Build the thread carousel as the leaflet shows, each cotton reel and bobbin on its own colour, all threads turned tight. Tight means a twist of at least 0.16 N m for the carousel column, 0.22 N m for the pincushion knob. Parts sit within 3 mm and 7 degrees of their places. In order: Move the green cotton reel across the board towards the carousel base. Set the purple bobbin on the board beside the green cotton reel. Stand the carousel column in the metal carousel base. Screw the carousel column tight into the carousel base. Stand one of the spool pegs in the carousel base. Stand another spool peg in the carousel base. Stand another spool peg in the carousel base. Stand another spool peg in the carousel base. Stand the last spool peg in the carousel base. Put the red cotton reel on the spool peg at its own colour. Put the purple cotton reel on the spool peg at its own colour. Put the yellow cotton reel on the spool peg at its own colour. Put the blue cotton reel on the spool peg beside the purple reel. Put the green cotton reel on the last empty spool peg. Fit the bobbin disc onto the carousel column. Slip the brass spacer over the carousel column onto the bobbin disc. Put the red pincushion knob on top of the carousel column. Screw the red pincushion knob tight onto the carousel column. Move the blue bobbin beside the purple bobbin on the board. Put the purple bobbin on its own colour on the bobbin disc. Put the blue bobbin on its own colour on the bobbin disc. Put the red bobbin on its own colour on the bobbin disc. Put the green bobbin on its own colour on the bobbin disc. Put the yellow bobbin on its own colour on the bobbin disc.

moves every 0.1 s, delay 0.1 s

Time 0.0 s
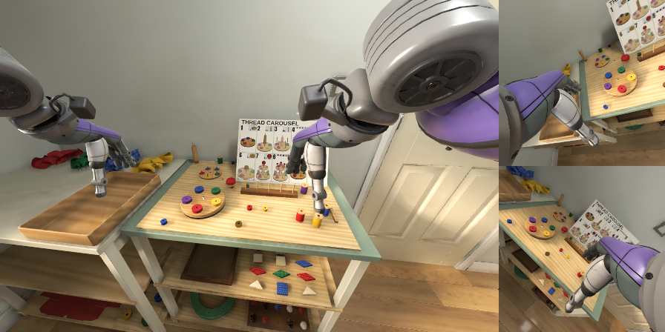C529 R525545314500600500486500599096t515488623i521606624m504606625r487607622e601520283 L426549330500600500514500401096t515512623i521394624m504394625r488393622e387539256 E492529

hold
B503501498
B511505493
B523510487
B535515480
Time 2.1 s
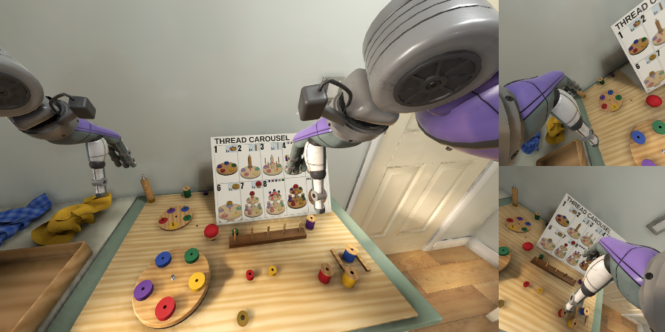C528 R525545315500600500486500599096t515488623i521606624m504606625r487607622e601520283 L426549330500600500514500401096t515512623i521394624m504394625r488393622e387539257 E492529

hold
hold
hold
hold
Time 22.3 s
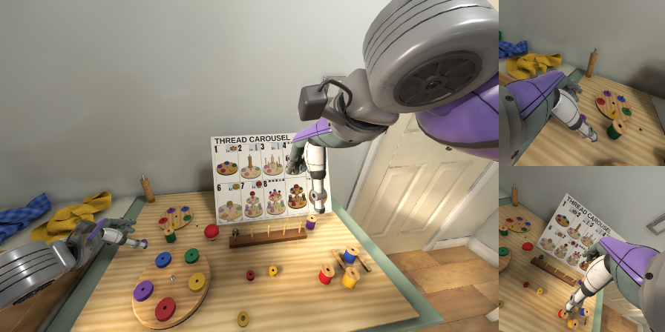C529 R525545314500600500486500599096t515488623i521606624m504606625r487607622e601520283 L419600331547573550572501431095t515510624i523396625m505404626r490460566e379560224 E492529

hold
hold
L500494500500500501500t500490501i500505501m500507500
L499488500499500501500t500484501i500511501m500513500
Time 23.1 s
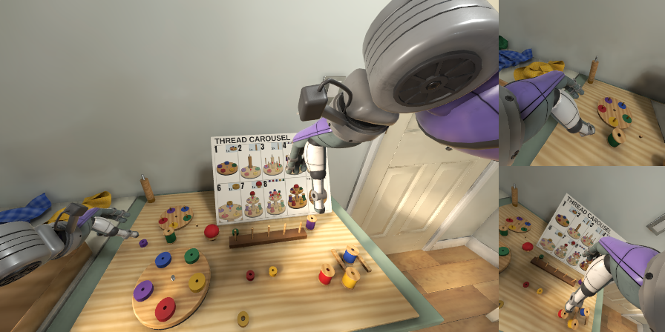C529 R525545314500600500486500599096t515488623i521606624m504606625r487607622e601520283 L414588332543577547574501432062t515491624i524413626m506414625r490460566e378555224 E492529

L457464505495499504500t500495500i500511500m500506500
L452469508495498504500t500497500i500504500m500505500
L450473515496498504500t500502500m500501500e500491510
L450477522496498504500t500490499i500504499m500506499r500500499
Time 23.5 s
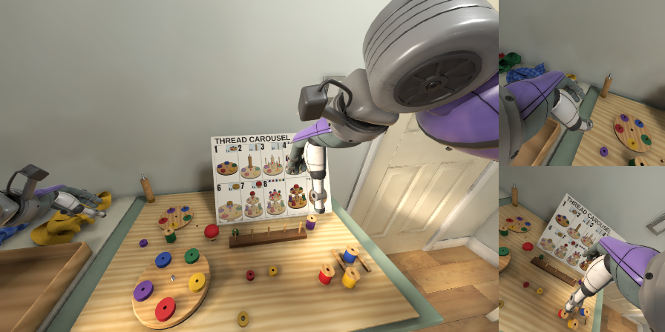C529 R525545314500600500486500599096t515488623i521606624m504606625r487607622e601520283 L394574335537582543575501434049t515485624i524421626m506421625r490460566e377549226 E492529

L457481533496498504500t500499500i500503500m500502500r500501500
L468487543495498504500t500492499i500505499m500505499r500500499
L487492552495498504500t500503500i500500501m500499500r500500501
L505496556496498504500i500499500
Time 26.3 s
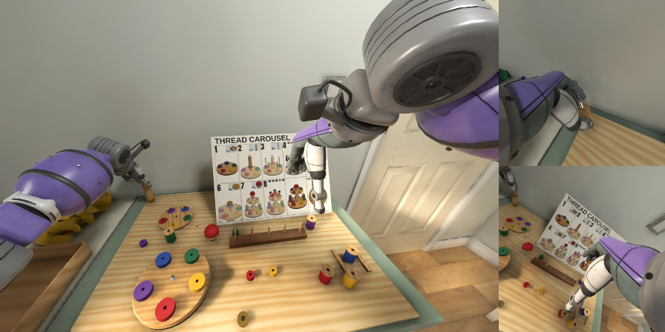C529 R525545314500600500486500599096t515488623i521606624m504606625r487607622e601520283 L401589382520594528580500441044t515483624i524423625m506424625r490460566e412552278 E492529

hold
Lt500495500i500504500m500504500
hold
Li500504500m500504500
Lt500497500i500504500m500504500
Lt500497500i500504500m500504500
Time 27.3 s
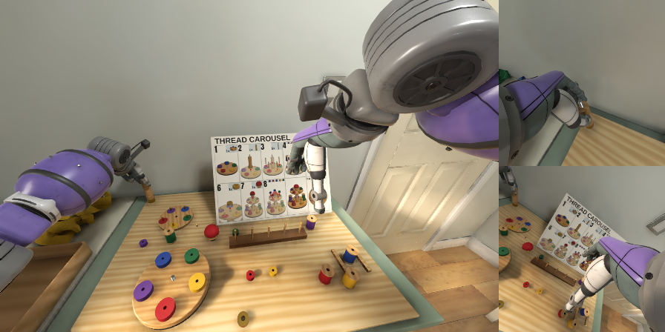C529 R525545314500600500486500599096t515488623i521606624m504606625r487607622e601520283 L401589382520594528580500441026t515475624i524433625m506433625r490460566e412552278 E492529

Lt500496500i500504500m500504500
Lt500501500i500504500m500499500
Lt500499500i500501500m501500500
Lt500491498i499503499m500504499r500500498
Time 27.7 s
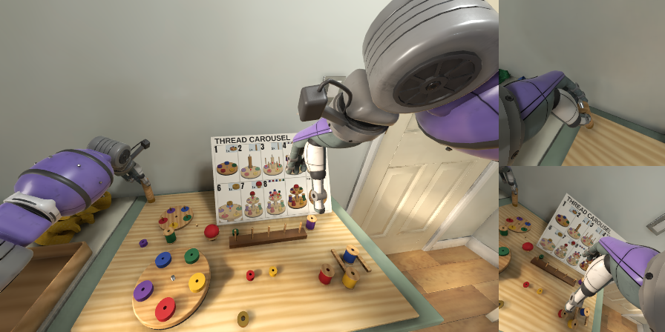C529 R525545314500600500486500599096t515488623i521606624m504606625r487607622e601520283 L401589382520594528580500440023t515474624i524437626m506435625r490460566e412552278 E492529

Lt501482495i499506498m500508497r500500497
L500499500t501485496r500500497
L500496500t501485496i499507498m500508497r500500497
L501491496r500500497
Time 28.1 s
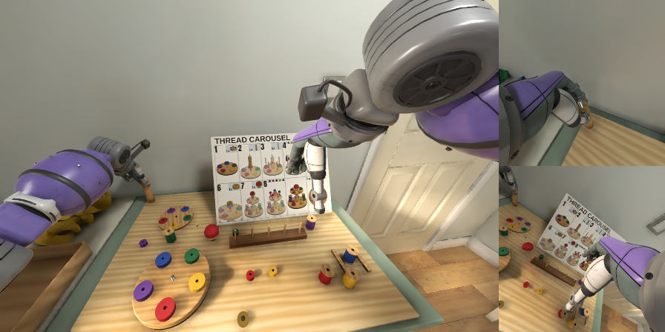C529 R525545314500600500486500599096t515488623i521606624m504606625r487607622e601520283 L401589382520594528580500441020t515471624i524437625m506436625r490460563e412552278 E492529

L503487490i499507498r500500497
L506488480t502484496r500500497e478501484
L510490469t502483495i499508498m499509497r500499497
L513494459t502481494i498509497m499510496r500499497
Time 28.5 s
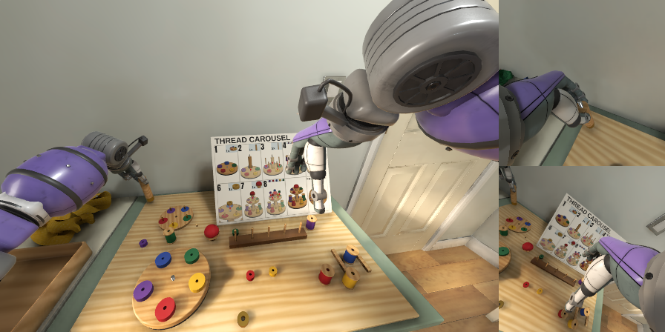C529 R525545314500600500486500599096t515488623i521606624m504606625r487607622e601520283 L402584378520594528580501441020t515471624i524437625m507436625r490460560e407553274 E492529

L515496453t502480494i498510497m499511496
L514497453r500499498
L514497455
L512502463498501499500r500498499
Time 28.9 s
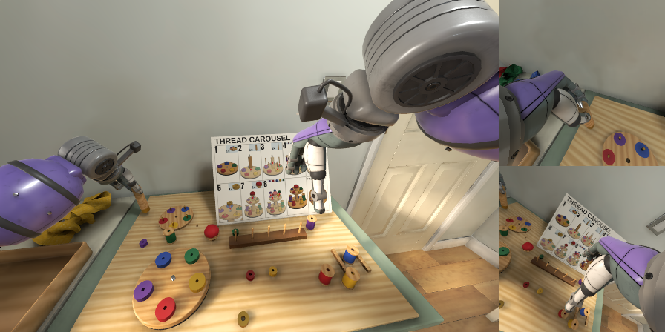C529 R525545315500600500486500599096t515488623i521606624m504606625r487607622e601520283 L408582357520594529581501441019t516471624i523437625m505436625r490458556e392557258 E492529

L508510475e489501483
L504514486
L502511494
L501506499
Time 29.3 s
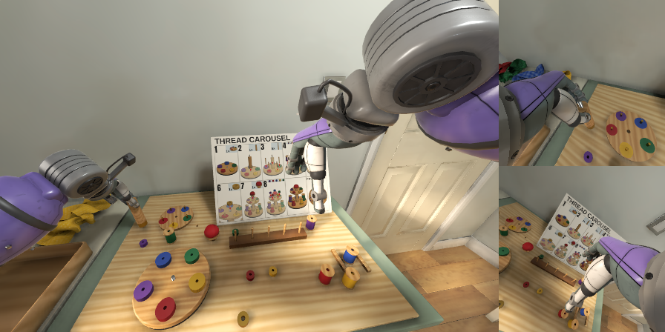C529 R525545315500600500486500599096t515488623i521606624m504606625r487607622e601520283 L411586347520594527580500440019t516471624i523437625m505436625r490457555e389558252 E492529

L500503500t500480494
hold
hold
hold
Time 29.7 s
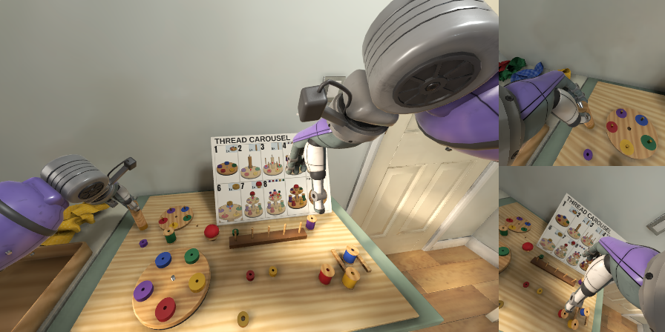C529 R525545315500600500486500599096t515488623i521606624m504606625r487607622e601520283 L411587347521594527580500440019t515471624i523438625m505436625r490456555e389559252 E492529

L501501501500500502500
L502503501500500503500
L503504500
L502503500499500501500
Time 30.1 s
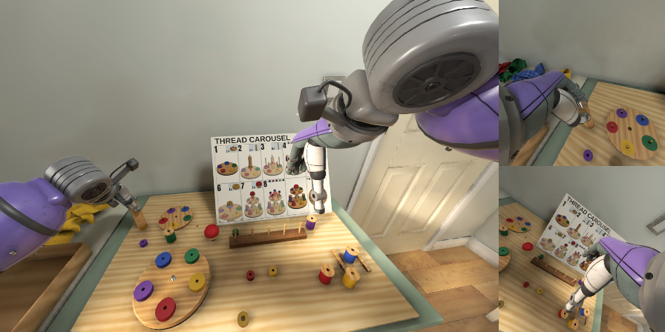C529 R525545315500600500486500599096t515488623i521606624m504606625r487607622e601520283 L412588347518594527580502440019t515471624i523438625m505436625r490456555e389559253 E492529

hold
L500500500
hold
hold
Lt500490497i499505498m500505498
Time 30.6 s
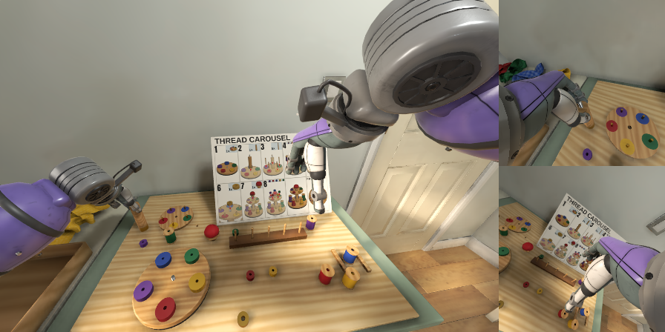C529 R525545315500600500486500599096t515488623i521606624m504606625r487607622e601520283 L412589347518595526580502440019t515471624i523438625m505436625r490456555e390559253 E492529

Lt501500500i500501500m500501500
Lt500501500i500499500m500499500
Lt500501500i500498500m500498500
Lt500501500i500498500m500498500
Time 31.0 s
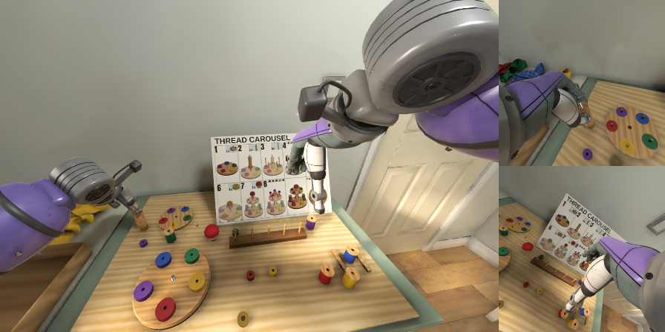C529 R525545315500600500486500599096t515488623i521606624m504606625r487607622e601520283 L412589347518595526580502440023t515473625i523436626m505435625r490456555e390559253 E492529

Lt500502500i500497500m500497500
Lt500507500i500491500m500492500r500502504
Lt500509500i500490500m501491500r500503506
Li500492500r500503507
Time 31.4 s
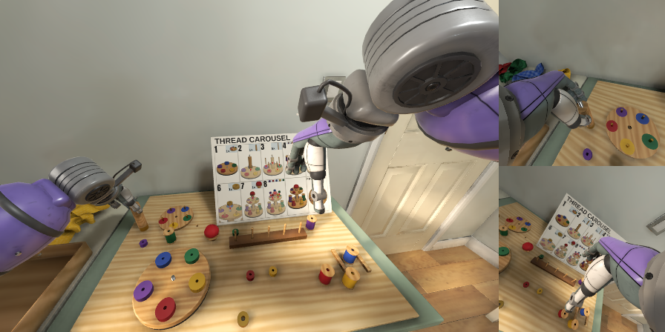C529 R525545315500600500486500599096t515488623i521606624m504606625r487607622e601520283 L412589347518595526580502440034t515478625i523429625m505429625r490458558e390559253 E492529

Lr500501506
Lm500499500
Lr500500502
L500498500r500500501
L500493500r500500501
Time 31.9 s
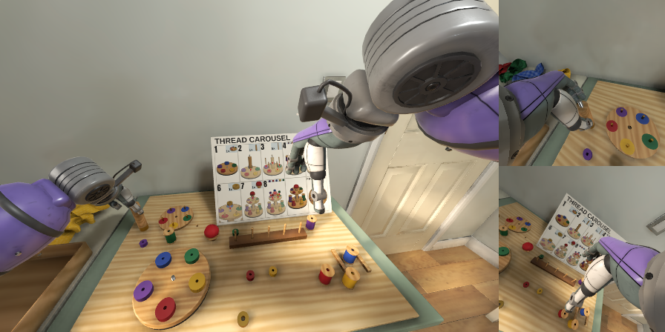C529 R525545315500600500486500599096t515488623i521606624m504606625r487607622e601520283 L412589347518595526580502440044t515483624i523424626m506424626r490460565e390559253 E492529

L500484500
L500474500
L500470500
L500469500
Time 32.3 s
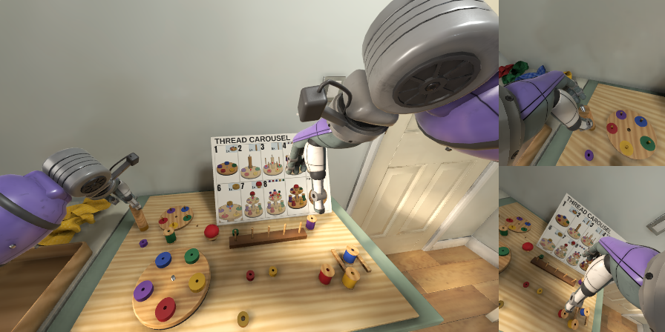C529 R525545315500600500486500599096t515488623i521606624m504606625r487607622e601520283 L412581347518595526580502440044t515483624i523424626m506424626r490460566e390556255 E492529

L500476500
L500483500
L500491500
hold
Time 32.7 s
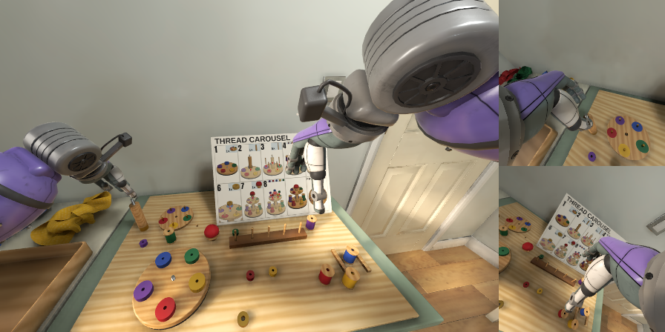C529 R525545315500600500486500599096t515488623i521606624m504606625r487607622e601520283 L412571347518595526580502440044t515483624i523424626m506424626r490460566e390553257 E492529

hold
hold
B498502500
B491508500
B483516500
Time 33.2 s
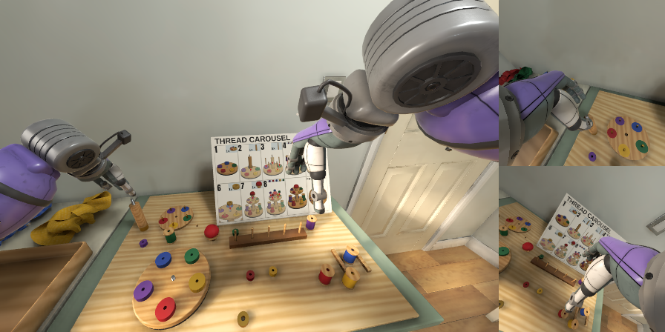C529 R525545314500600500486500599096t515488623i521606624m504606625r487607622e600520282 L412571347518595526580502440044t515483624i523424626m506424626r490460566e389553256 E492529

B475524499
L498499498 B469529499
B467532499
B468531500
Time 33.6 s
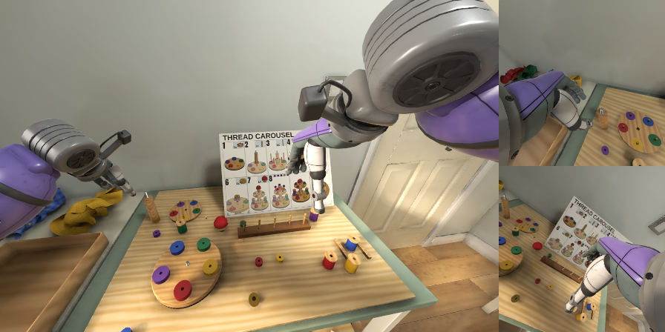C529 R525545315500600500486500599096t515488623i521606624m504606625r487607622e600520281 L412571347518595526580502440044t515483624i523424626m506424626r490460566e389553255 E492529

B472527500
B479520500
B489511499
hold
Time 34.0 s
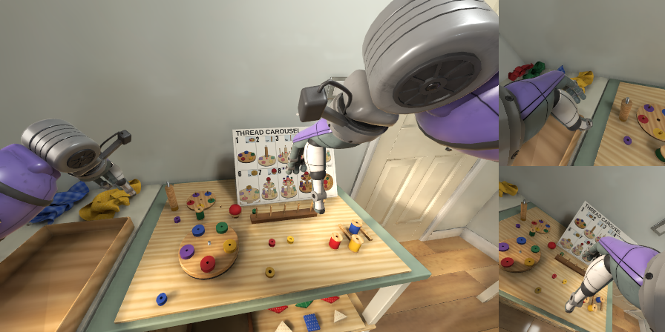C528 R525545315500600500486500599096t515488623i521606624m504606625r487607622e601520283 L412571348518595527580502440044t515483624i523424626m506424626r490460566e390553257 E492529

hold
hold
hold
hold
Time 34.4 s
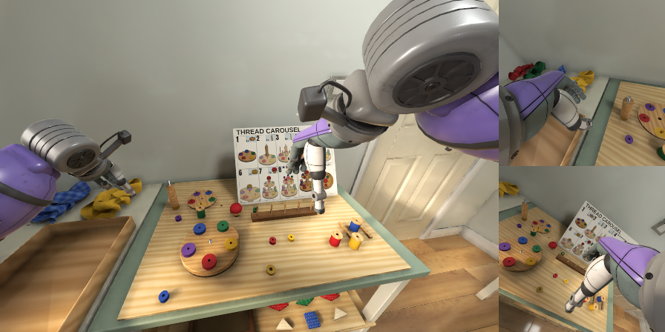C529 R525545314500600500486500599096t515488623i521606624m504606625r487607622e601520282 L412571347518595526580502440044t515483624i523424626m506424626r490460566e390553257 E492529

hold
hold
R504501503 L503500504499501501500
R509502506500501500500 L506500508497502502500
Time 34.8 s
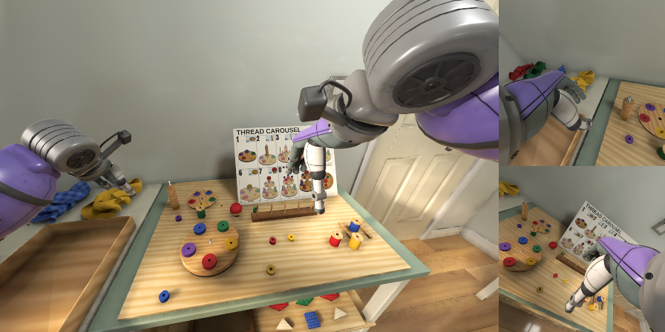C529 R526545315500600500486500599096t515488623i521606624m504606625r487607622e601520282 L412571348518595526580502440044t515483624i523424626m506424626r490460566e391553258 E492529

R517505511500503500500 L511500516495505503500
R524507516500504500500 L515499523494507505500
R533509523500504500500 L521499531493507506500
R540511528500504500500 L525498537493507506500
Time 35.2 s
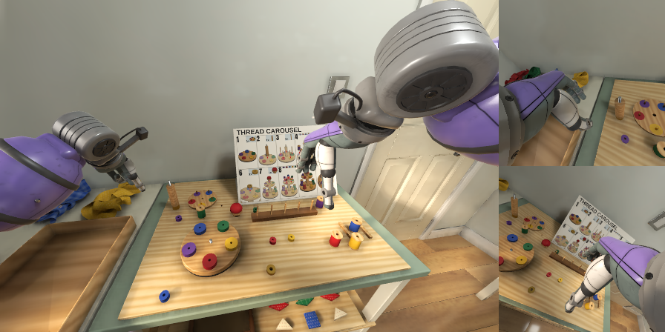C529 R535548322500600500490500600096t515488623i521606624m504606625r487607622e607524277 L418571357513598516574501433044t515483624i523424626m506424626r490460566e399551269 E492529

R544513529500504500500 L526499538493507506500
R546513530500505500500 L525500536493508507500
R546512531501505500500 L519506527494508507500
R544512530501504500500 L512512517495507507500
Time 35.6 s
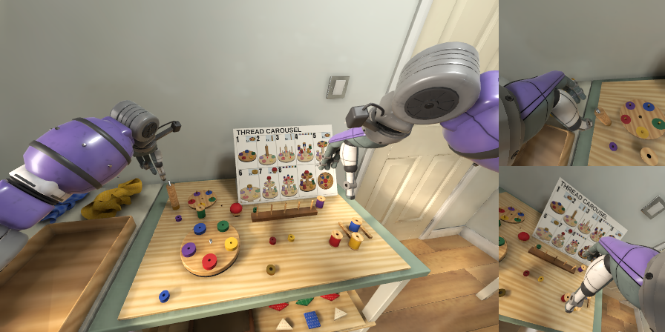C529 R554553334500600500497500600096t515488623i521606624m504606625r487607622e614530269 L428572370506600504566499425044t515483624i523424626m506424626r490460566e415545282 E492529

R538511526500504500500 L505513508496505505500
R531509521500504500500e504502494 L502509503498503503500
R523506515501503499500e503500496 L500505501499502502500
R515504510501502499500e502500498 L500502500
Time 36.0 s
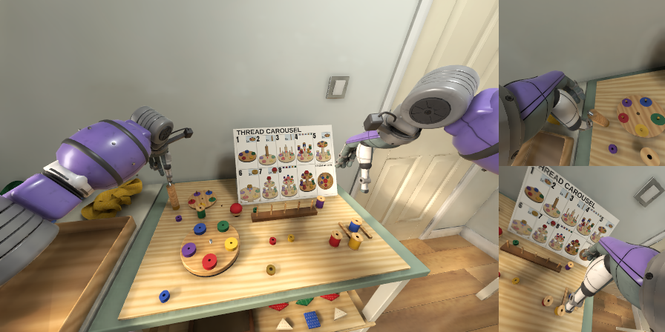C529 R568558344500600500502500600096t515488623i521606624m504606625r487607622e616532266 L429576372500600499562500421044t515483624i523424626m506424626r490460566e419545284 E492529

R507502505e501501500
Re500500500
hold
hold
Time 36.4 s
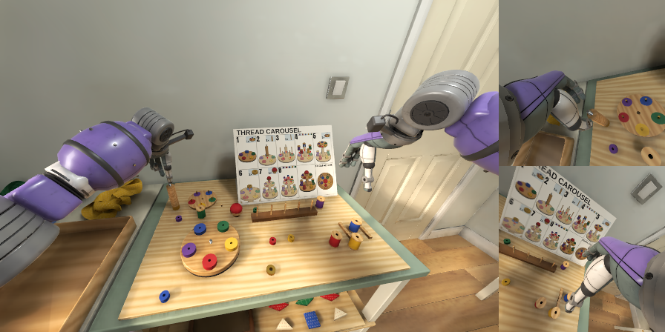C529 R570558345500600500503500600096t515488623i521606624m504606625r487607622e616532266 L429576372500600500562500421044t515483624i523424626m506424626r490460566e419545284 E492529

L500505500
L500511500
L500518500
L501522500
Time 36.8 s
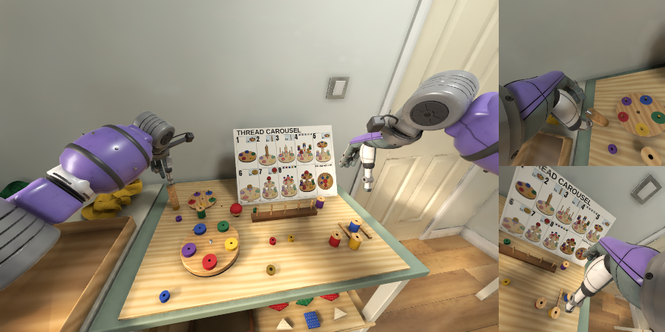C529 R570558345500600500503500600096t515488623i521606624m504606625r487607622e616532266 L429580372500600500562500421044t515483624i523424626m506424626r490460566e419548283 E492529

L501522500501499499500
L501518500
L500513500
L500507500
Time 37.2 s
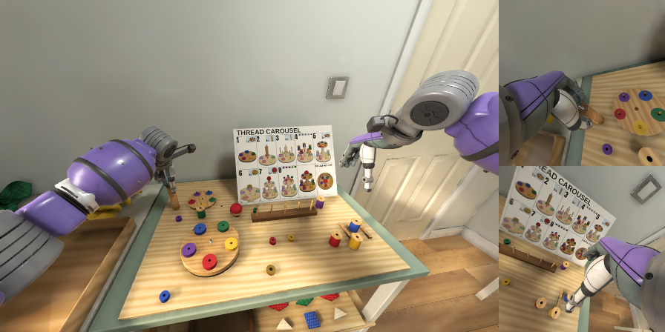C529 R570558345500600500503500600096t515488623i521606624m504606625r487607622e616532266 L430588373501600500562500422044t515483624i523424626m506424626r490460566e419552282 E492529

hold
hold
hold
Lt500495500i500505500m500505500
hold
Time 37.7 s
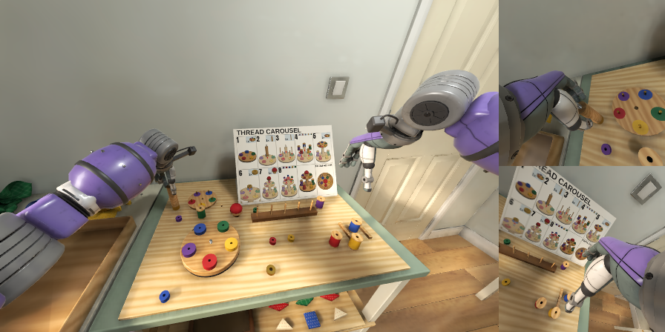C529 R570558345500600500503500600096t515488623i521606624m504606625r487607622e616532266 L430589372501600500562500422042t515482625i523425626m506425626r490460566e419552282 E492529

Lt500495500i500505500m500505500
Lt500495500i500505500m500506500
Li500505500m500505500
Lt500495500i500505500m500506500
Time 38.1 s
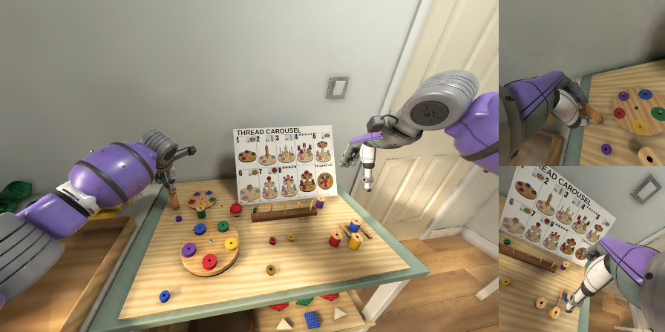C529 R570558345500600500503500600096t515488623i521606624m504606625r487607622e616532266 L429589372501600500562500422030t515476625i523431626m506432626r490460566e419552282 E492529

Lt500495500i500506500m500506500
Lt500495500i500506500m500506500
Lt499500500i500506500m500500499
Lt500493498i500502499m500503498
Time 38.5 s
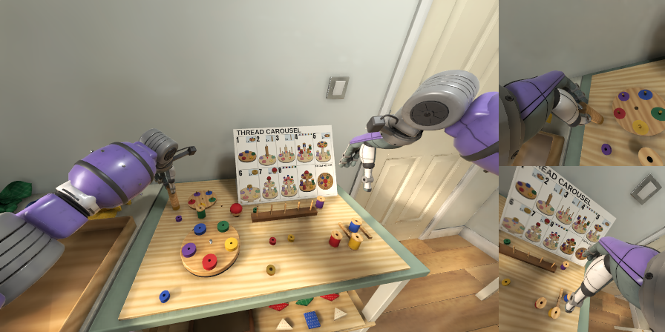C529 R570558345500600500503500600096t515488623i521606624m504606625r487607622e616532266 L429589372501600501562500422022t515474625i524438626m506437626r490460566e419552282 E492529

Lt501484496i499505498m500507497r500500497
Lt502482495i499506497m500508497
L500498500r500500497
L500495500i499508498m500509497r500500497
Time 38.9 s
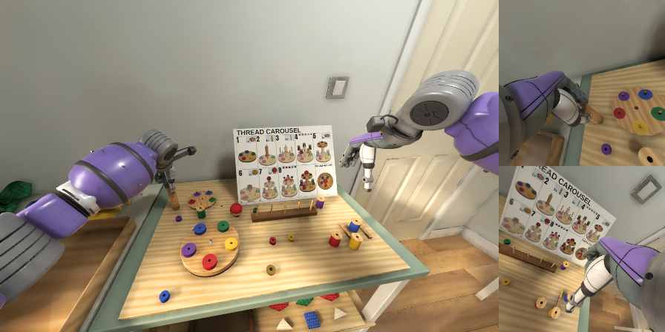C529 R570558345500600500503500600096t515488623i521606624m504606625r487607622e616532266 L429589372501600500562500422020t516472624i524437625m506437625r490460563e419552282 E492529

L504490497e496493500
L510485490r500500497
L519483481
L530484471t501482495i498508497m499510496r500499497
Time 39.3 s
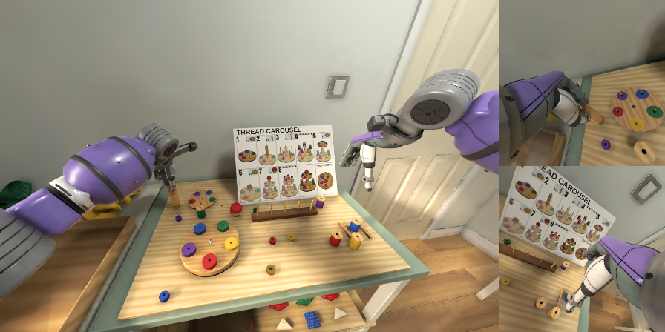C529 R570557345500600500503500600096t515488623i521606624m504606625r487607622e616532265 L434583368501600501562500422019t516472624i524438626m507437626r490460559e416550281 E492529

L538487462499501500500t501480494i498509497m499511496
L543488458t502478492i498510496m499512495r500499498
L545488456r500499498e502501501
L547488455t502478493e504492504
